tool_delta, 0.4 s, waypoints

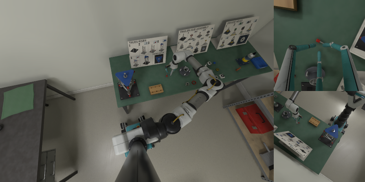R 351 1003 599, 1 100 5, 17 -5 98, 28, tips 0 -21 199, 18 10 200, -18 10 199. Base. Camera 1866, -1 93 36, 100 1 0

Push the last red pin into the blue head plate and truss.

R510491550500500502501t500500500i500500500m500500500 B500500500
